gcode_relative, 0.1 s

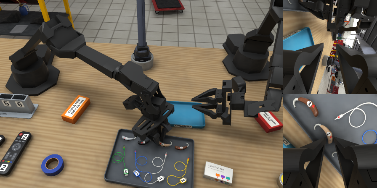R 424 13 18, 15 14 -98, 68 -73 0, 17. L 366 134 121, -37 -90 -24, -13 -21 97, 26. Camera 826 -71 633, -71 6 -71, 9 100 -1

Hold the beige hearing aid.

T1 G91 G1 X0.4 Y0.6 Z0.0 A0.3 B-0.1 C-0.1 S17.2
